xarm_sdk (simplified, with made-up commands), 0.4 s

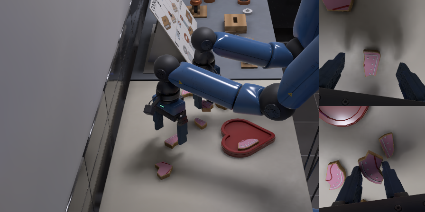R 448 -124 61, 0 0 -100, 79 61 0, 38. L 548 23 48, 0 0 -100, 72 -70 0, 94. Base. Camera 421 1297 1014, 10 -82 -56, -100 -8 -6
right.set_servo_cartesian([448.2, -123.8, 60.7, -180.0, 0.4, 127.8])
right.set_gripper_position(343)
left.set_servo_cartesian([547.7, 23.1, 48.1, -179.9, -0.1, 45.8])
left.set_gripper_position(850)
base.move(0.0, 0.0, 0.0)

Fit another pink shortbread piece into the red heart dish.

right.set_servo_cartesian([353.2, -71.6, 55.4, -180.1, 0.0, 136.2])
right.set_gripper_position(318)
left.set_servo_cartesian([547.6, 23.1, 48.2, -179.9, -0.1, 45.8])
base.move(0.1, 0.0, 0.0)
